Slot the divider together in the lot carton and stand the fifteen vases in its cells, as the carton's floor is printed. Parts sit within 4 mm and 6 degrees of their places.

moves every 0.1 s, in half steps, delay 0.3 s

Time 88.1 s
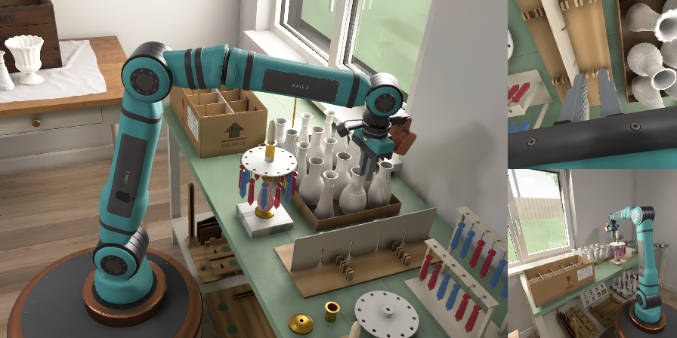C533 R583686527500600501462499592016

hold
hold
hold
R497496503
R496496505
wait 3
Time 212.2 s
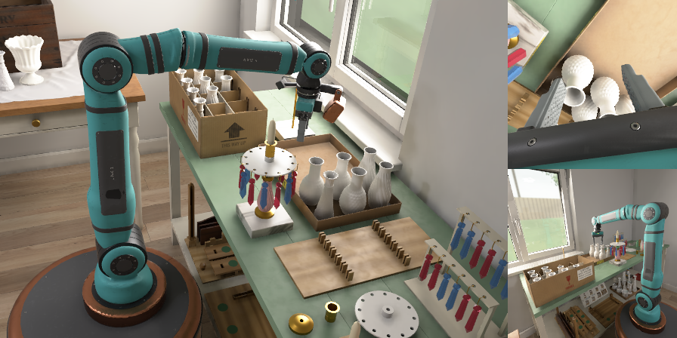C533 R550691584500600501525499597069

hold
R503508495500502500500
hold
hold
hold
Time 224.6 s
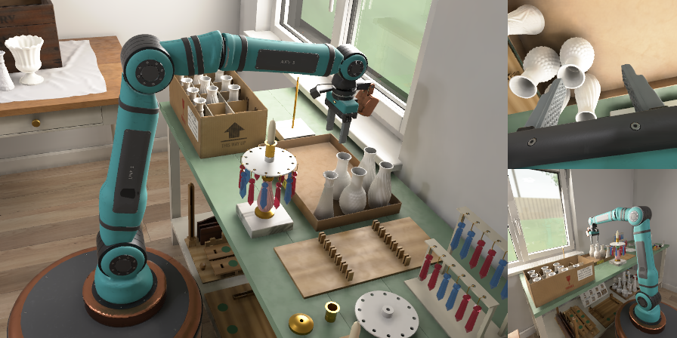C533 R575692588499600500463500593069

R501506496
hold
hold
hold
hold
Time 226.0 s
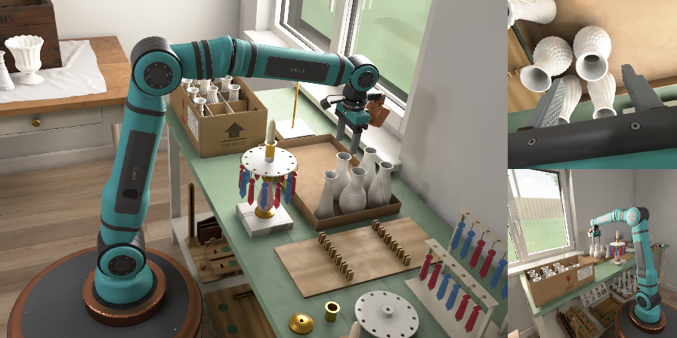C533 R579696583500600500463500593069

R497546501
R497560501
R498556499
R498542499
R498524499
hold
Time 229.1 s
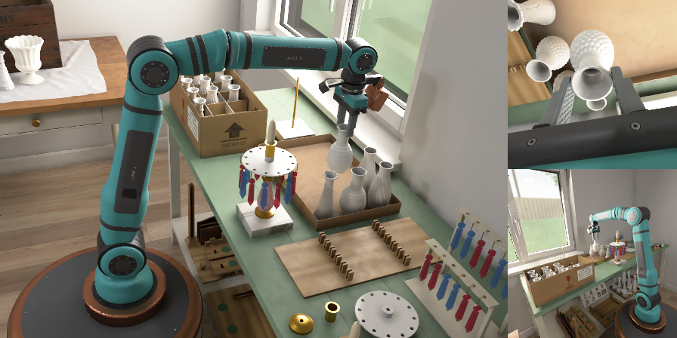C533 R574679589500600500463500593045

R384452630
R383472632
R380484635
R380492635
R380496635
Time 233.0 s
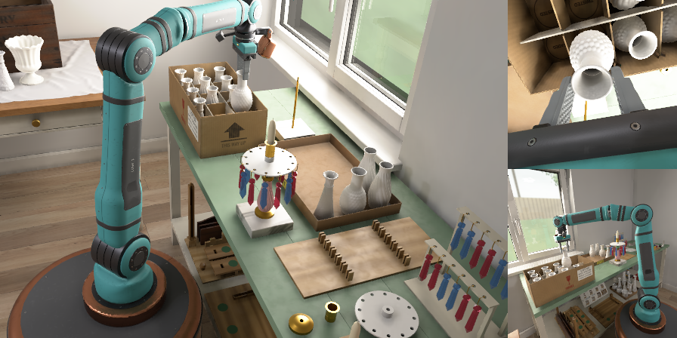C533 R499690676500600500463500593045

R500556496
R499534497
R501518498
hold
R499500497
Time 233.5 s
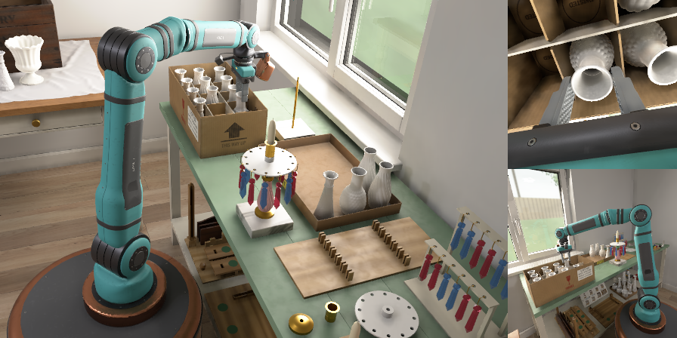C533 R499707676500600500463500593045

hold
hold
R499496497
hold
hold
hold
R499498497500500500512
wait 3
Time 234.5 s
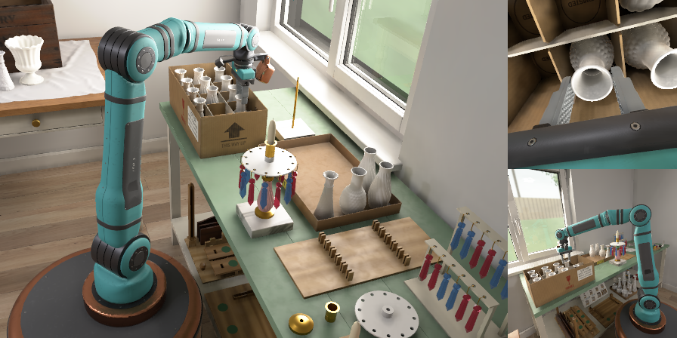C533 R499707676500600500463500593045

R501490498
R501476498
R506452491
R517420479
R536404458
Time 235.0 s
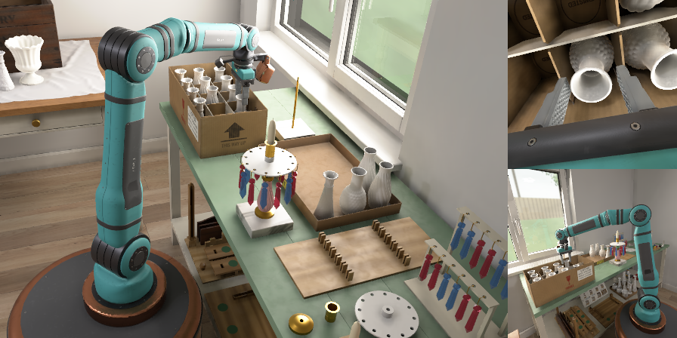C533 R499707676500600500463500593057

R562416432
R584442408
R602470394
R612486385
R618494381
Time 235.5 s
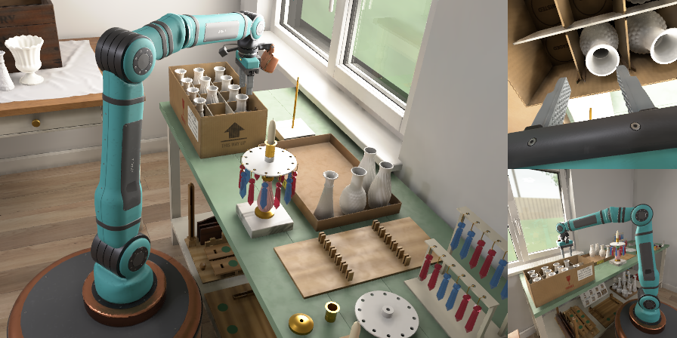C533 R505693670500600500463500593057

R623498379
R628498379
R632498380
R633498381
R634500383
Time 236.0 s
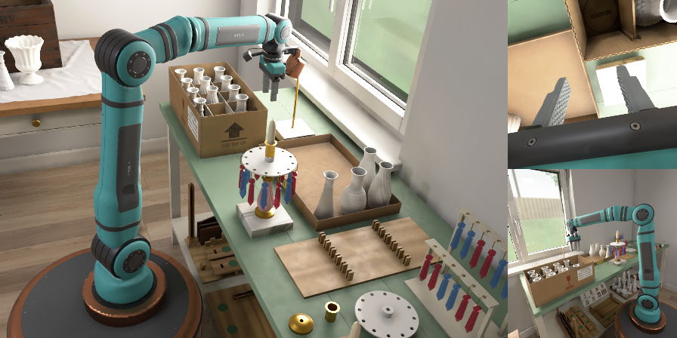C533 R528691648499600500463499593057

R636500386
R639498389
R640498390
R642500393498500499507
R643500395
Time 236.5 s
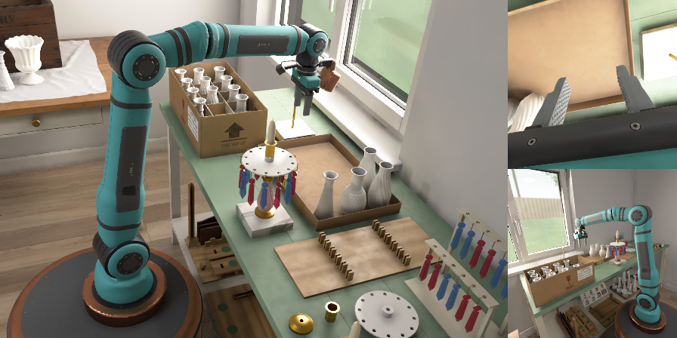C533 R554691625499600501463499593057

R639500400
R631500408
R619502416
R606508428
R587514442
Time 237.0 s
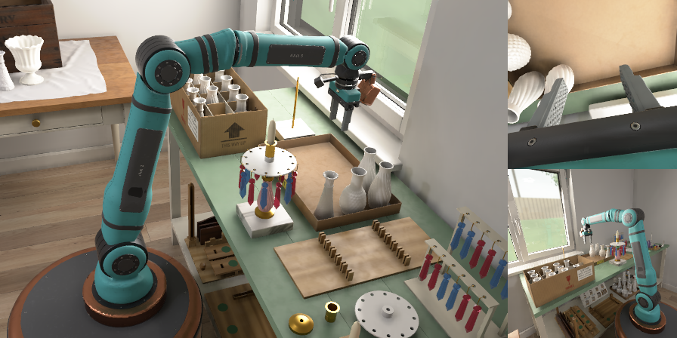C533 R581691605499600500463499593064

R559522461
R532524478
R512516492
hold
hold
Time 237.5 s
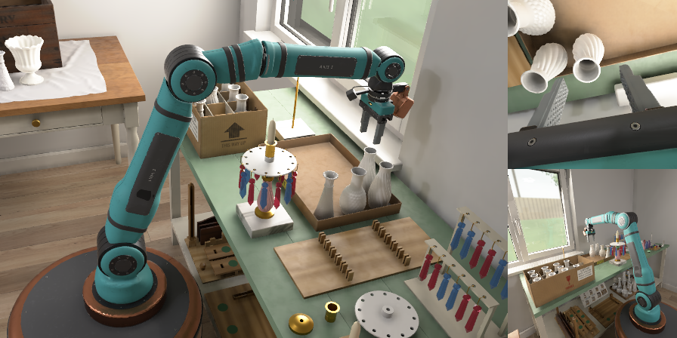C533 R600694593499600500463500593064

hold
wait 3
R495496502
R494496504
hold
hold
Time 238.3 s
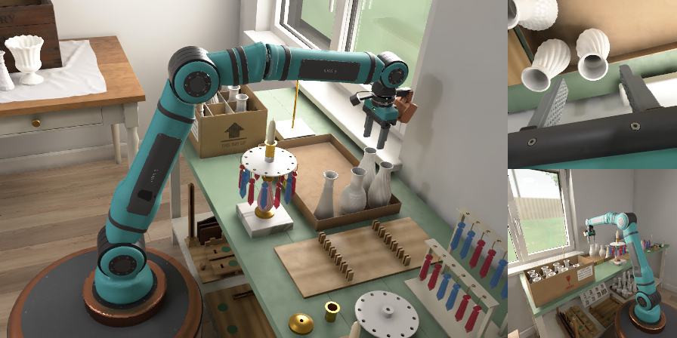C533 R601695592500600500463500593064

R497498501
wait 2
R497512501
R498528499
R498548499
R498560499
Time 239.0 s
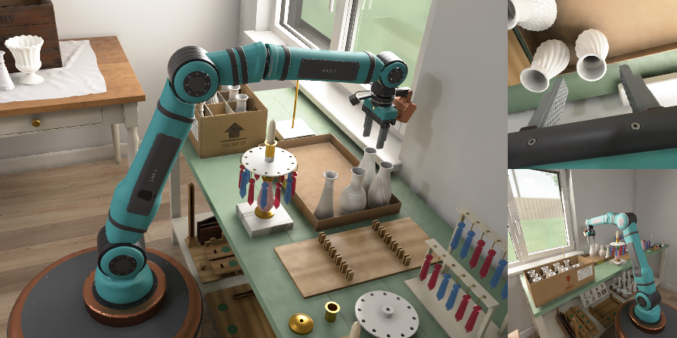C533 R601696592500600500463500593064

R497554501
R497542501501500498500
R497524501
hold
hold
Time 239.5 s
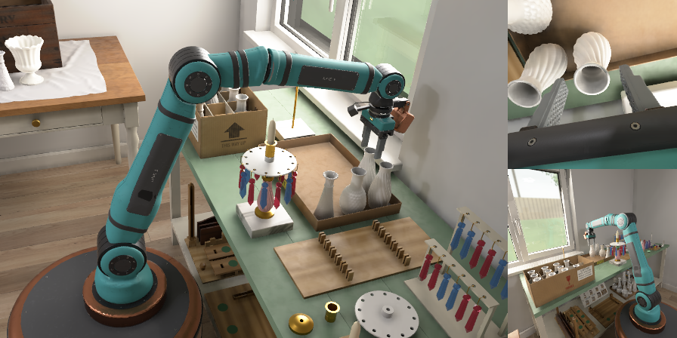C533 R601706592500600500463500593064

hold
R497498501500500500460
R497498501500500500460
R497498501500500500460
R498496499500500500490
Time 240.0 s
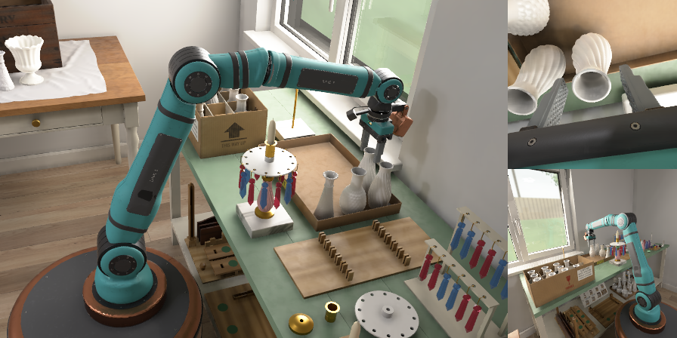C533 R601708592500600500463500593058

R498496499500500500490
R498496499500500500490
hold
hold
hold
hold
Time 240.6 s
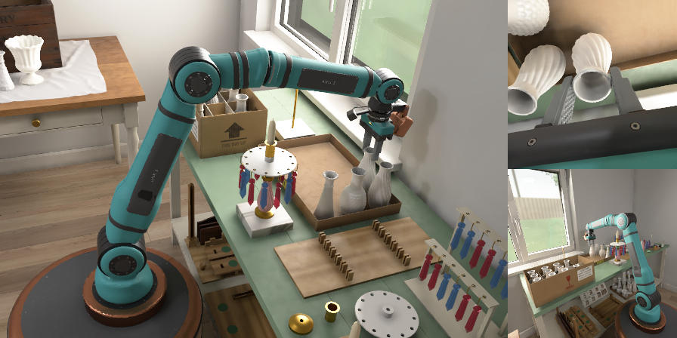C533 R601708592500600500463500593042

R497480501
R497460501
R495428502
R492400503
R481370510
R467350519
R444348534
R421358548
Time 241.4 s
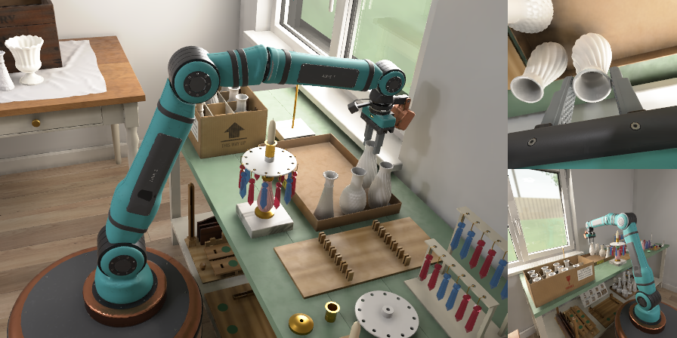C533 R601697593500600500463500593042

R398380563
R381404573
R366428582
R358448586
R355466589
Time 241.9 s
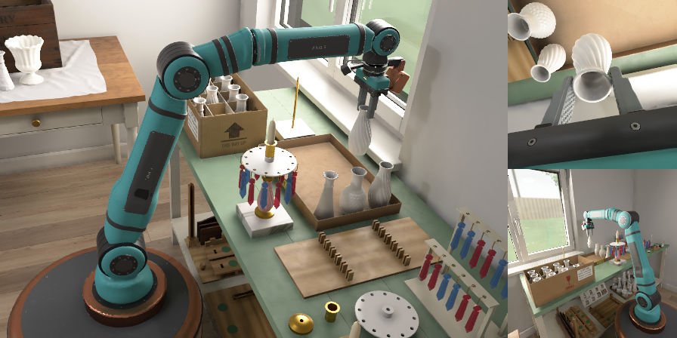C533 R588671600500600500463500593042

R352478590
R352488592
R350494591
R350498591
R350498591
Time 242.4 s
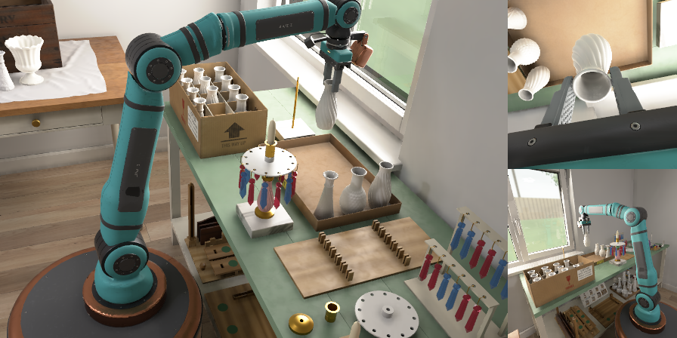C533 R561662617500600500463500593042

R352498592
R352498592
R352498592
R352498592
R352498590
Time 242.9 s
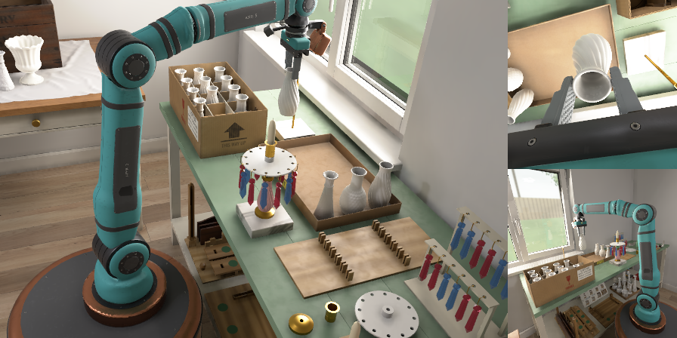C533 R532662636501600500463500593042

R352498590
R353498588
R358500586
R375504575
R395510564
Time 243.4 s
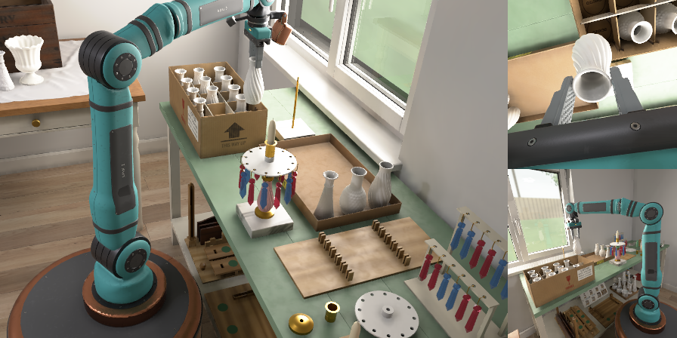C533 R503662654501600500463500593042

R426516546
R452518528
R477514515
R490508504
hold
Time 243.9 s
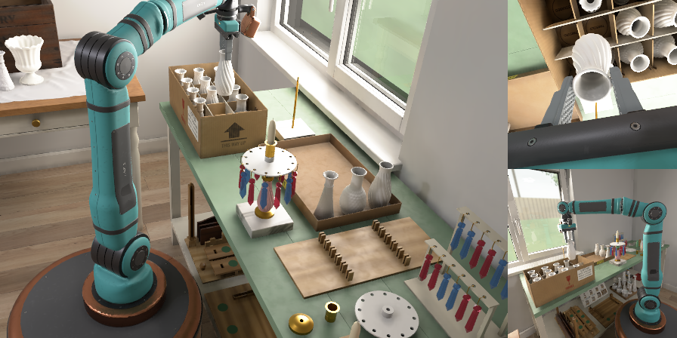C533 R481664667500600500463500593042

hold
hold
hold
hold
R501496496
R502496494
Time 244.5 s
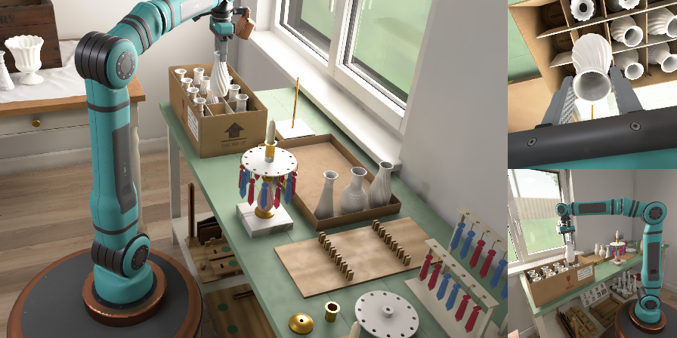C533 R480666668500600500463500593042

hold
hold
R500496496
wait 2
R498514499
R497534501
R497564501
R498590499
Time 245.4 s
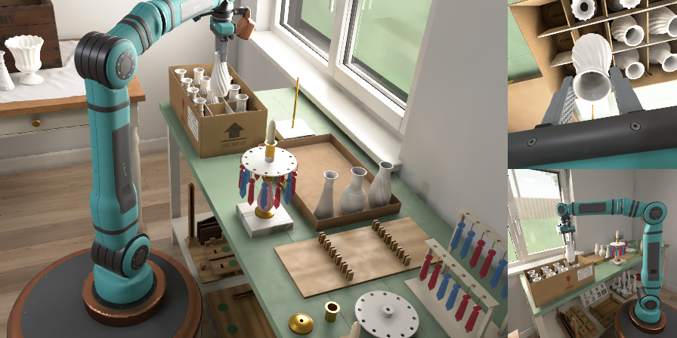C533 R480666668500600500463500593042

R499614497
R500630496
R500632496
R500626496
R499606497
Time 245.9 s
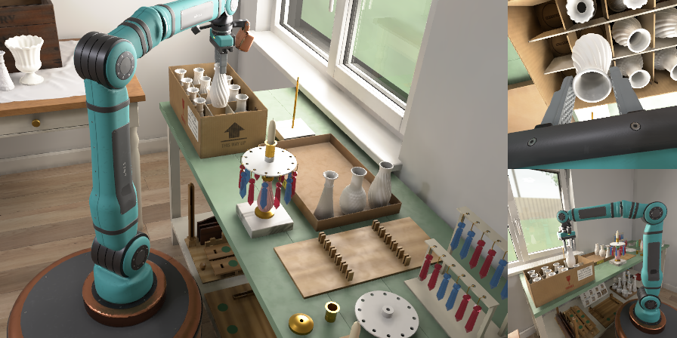C533 R480681668500600500463500593042

R499584497
R499556497
R499534497
R499516497
R499506497
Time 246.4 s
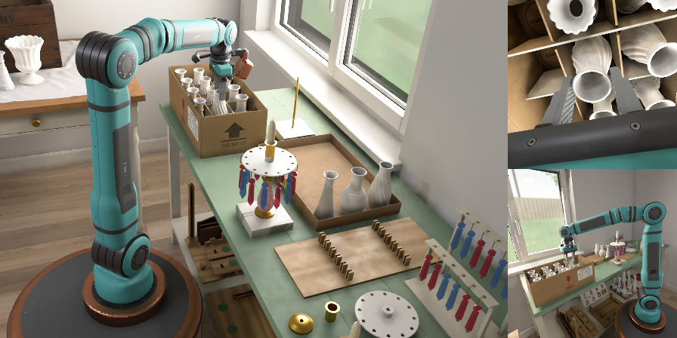C533 R480704668500600500463500593042

hold
hold
R499496497
hold
hold
hold
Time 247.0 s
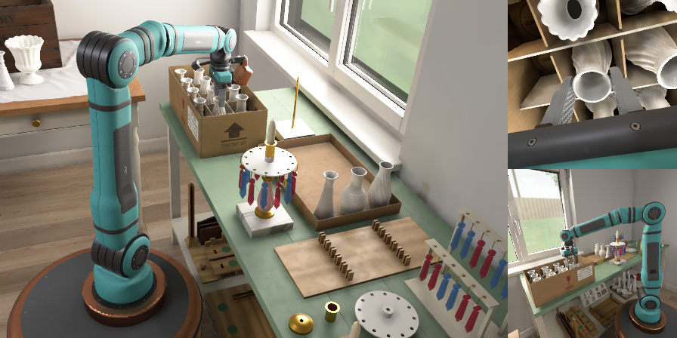C533 R480708668500600500463500593042

R499498497500500500511
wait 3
R501496498
R501482498
R501464496
R512434481500508500500
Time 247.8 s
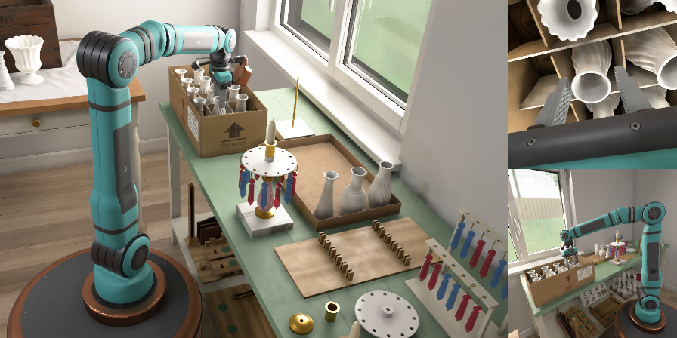C533 R480708668500600500463500593053

R527410459500516500500
R553412424500526500500
R577430394500532500500
R594458371500534500500
R604478361500536500500
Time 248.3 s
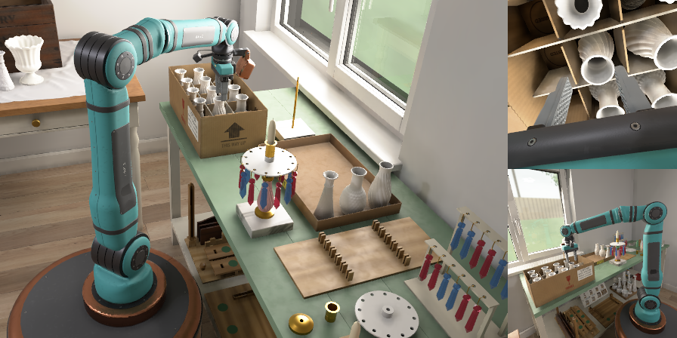C533 R483696664500600500469500595053

R608490356498536500500
R609496352498536500513
R609498352498536498500
R609498353498536498500
R607498352498536498500
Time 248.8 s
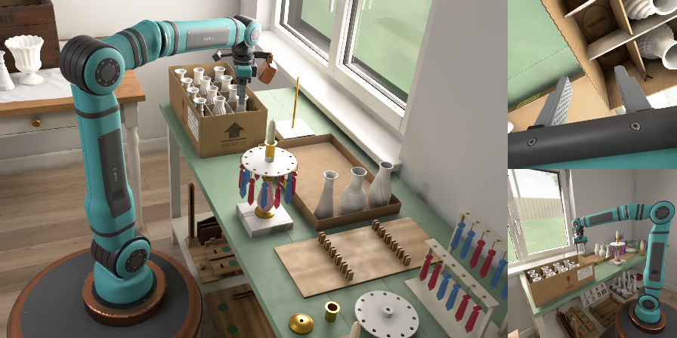C533 R503691638499600500493500600066

R608500353498536498500
R607500353498536498500
R609500353500536498500
R608500353498536498500
R610500352498536498500
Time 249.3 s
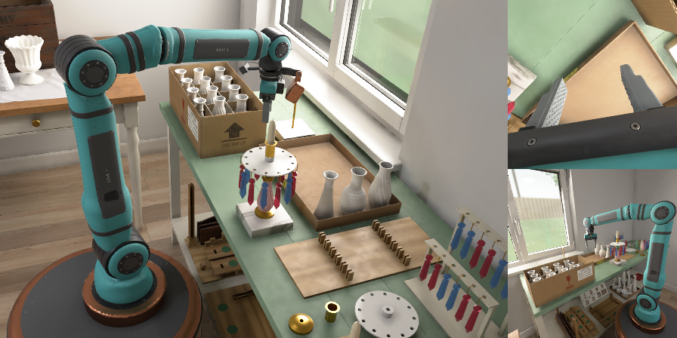C533 R524691610500600501517499598066

R608500352498536499500
R609500352497536499500
R607500356499536498500
R606500359499534498500
R596506371499532498500
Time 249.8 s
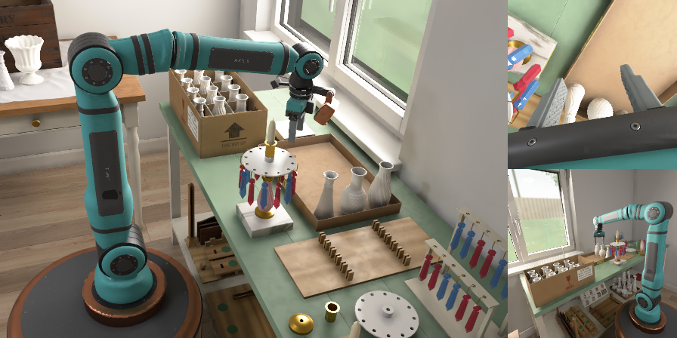C533 R545691582500600501541500591066

R581512387497528499500
R560522418497522499500
R537526448497514499500
R518522474499508498500
hold
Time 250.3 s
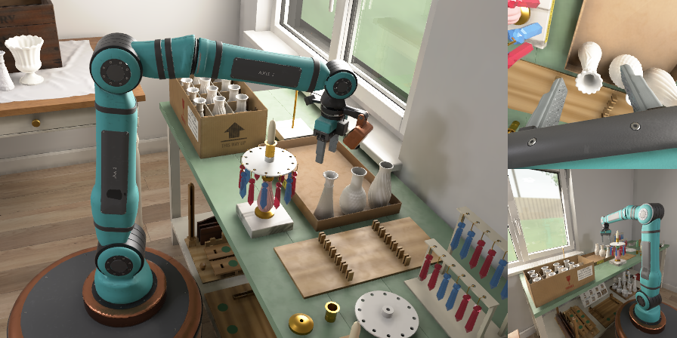C533 R563692558500600501559500581066

R500506497500502500500
hold
hold
hold
hold
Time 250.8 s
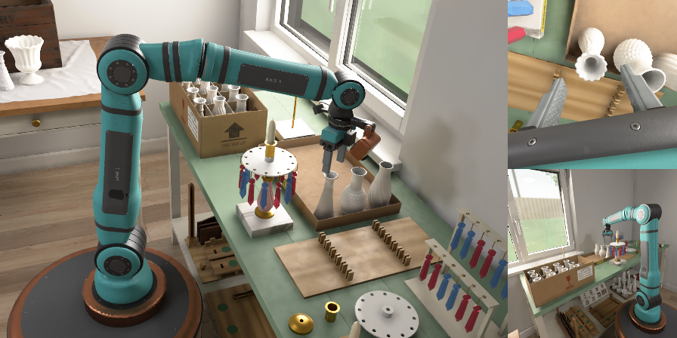C533 R566695554500600500562500579066

hold
R495496504
hold
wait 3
R496512501
R496528501
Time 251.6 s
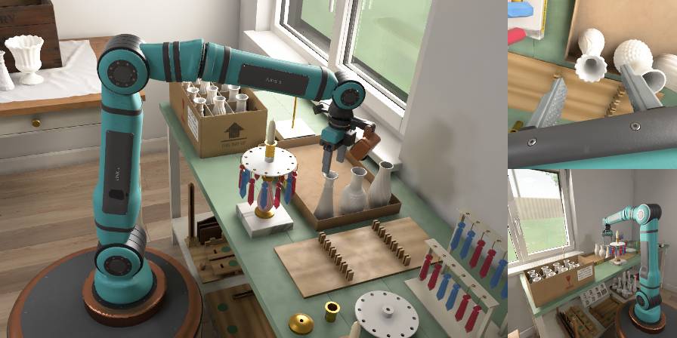C533 R566695555500600500562500579066

R496548501
R494560499
R497556500
R497542500
R497524500
hold
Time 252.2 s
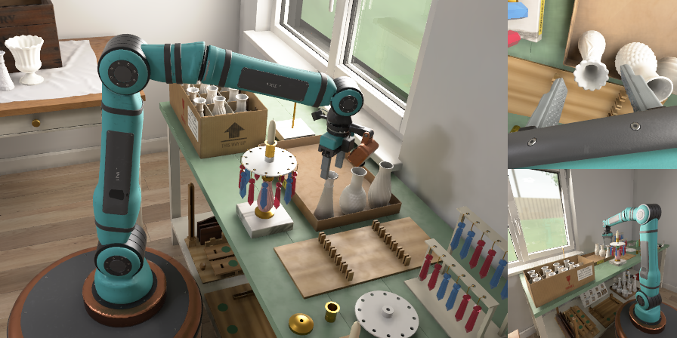C533 R565703555500600500562500579066

hold
hold
R498498501499500498460
R498498501499500498460
R498498501500500500460
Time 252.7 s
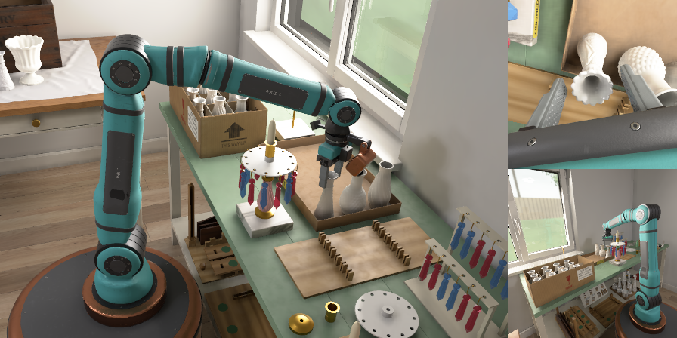C533 R565708554500600500562500579066

R498496501500500500500
hold
R497496500500500500460
R497496500500500500490
R497496500500500500490
R497496500500500500490
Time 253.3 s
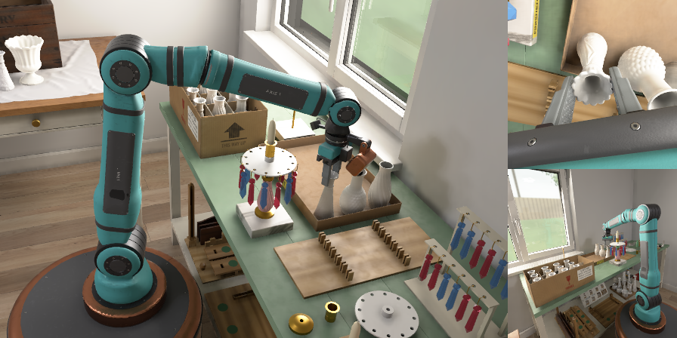C533 R565708555500600500562500579041

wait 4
R497480502500498500500
R497460502500494500500
R497424502499488498500
R495394504499482498500
R492362509500476500500
R483342517500470500500
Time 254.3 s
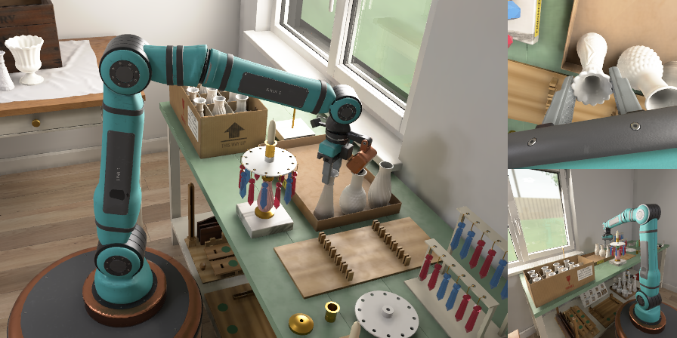C533 R565703555500600500560500580041

R468336535500468500500
R450344553500468500500
R436370571502470499500
R428404580502472499500
R431440576500478500500
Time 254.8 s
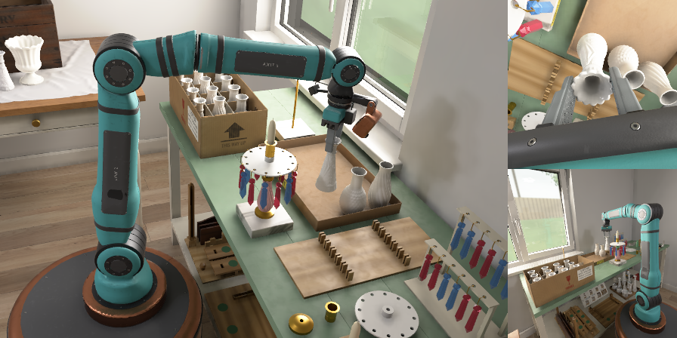C533 R562675559500600500544500590041

R439466565500482500500
R457484547500488500500
R469494533500492500500
R464496538500490500500
R449498555500486500500
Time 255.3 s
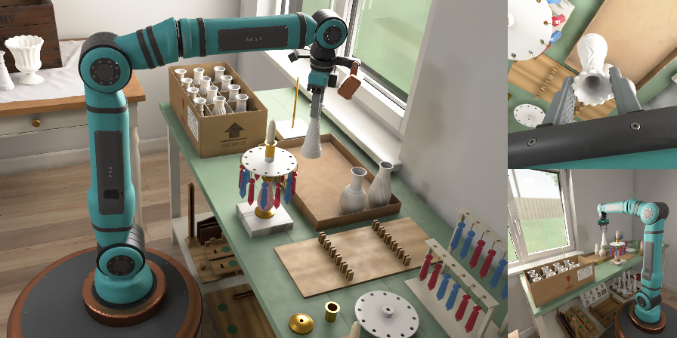C533 R550662573500600500529500596041

R423496580502480499500
R400496601502474499500
R383496614502470500500
R373496621500468500500
R369498621500468502500
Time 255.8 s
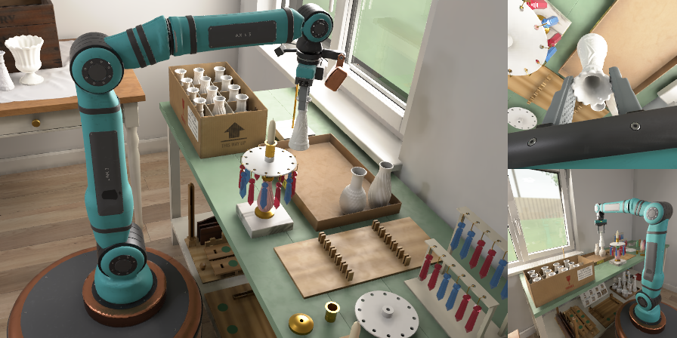C533 R539662584500600500519500598041

R366498619500468502500
R363498617502468502500
R360498615502468500500
R360496611502466500500
R361498607502468500500
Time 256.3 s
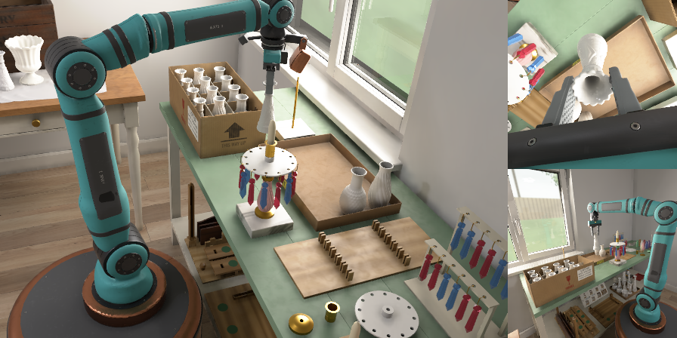C533 R514662608500600499498501600041

R373496596502470502500
R386496583502474502500
R409498565502480502500
R433498548500484500500
R454498533500490500500
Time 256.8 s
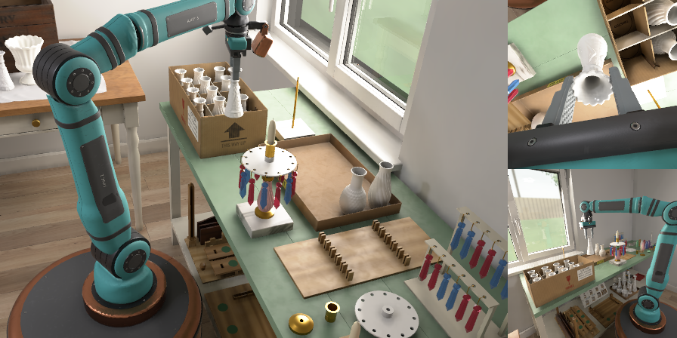C533 R489662628501600500477500597041

R464498525500492500500
R458502529502490501500
R447506536502488501500
R451514534500488500500
R462518525500490500500
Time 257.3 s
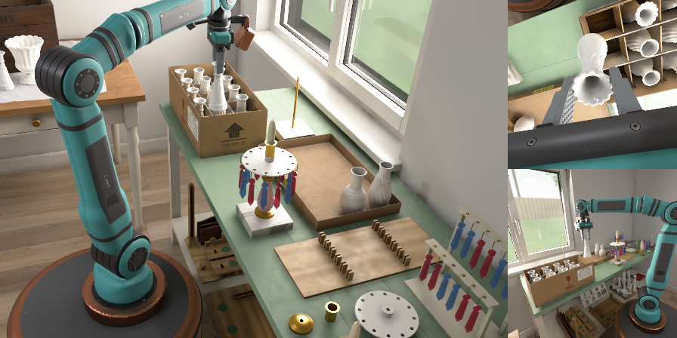C533 R478662636500600500469500595041

R478516513
hold
hold
hold
hold
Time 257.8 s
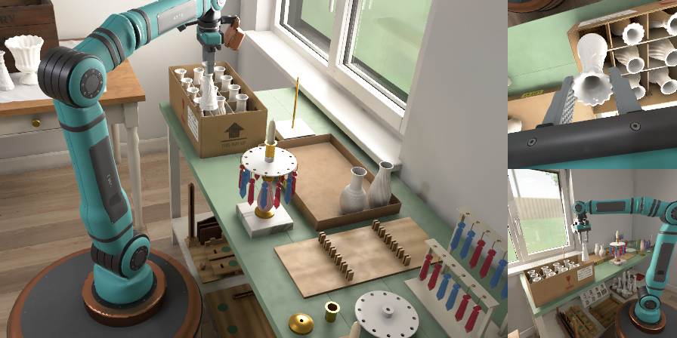C533 R471666641500600500463500593041

hold
hold
R501498496
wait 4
R497512497
R493528497
